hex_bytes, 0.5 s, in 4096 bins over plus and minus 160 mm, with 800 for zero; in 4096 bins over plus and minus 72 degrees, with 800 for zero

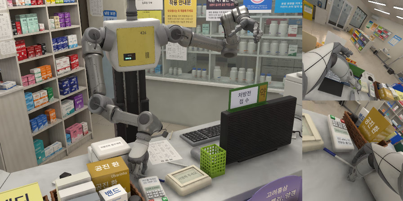R -69 728 1098, 0 100 0, -46 0 -89, 9, tips 17 32 122, 18 69 123, 7 47 80, -11 43 71. L 420 199 1427, -60 44 -67, -76 -4 65, 104, tips 9 10 133, 25 -112 135, 7 -113 135, -11 -113 131. Camera 732, -1 34 94, 100 4 0

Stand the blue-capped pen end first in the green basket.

8077FB824800800800EE88028277FF8037E7804800800800800800800800800800800800800000800800800800800800800800800800800800
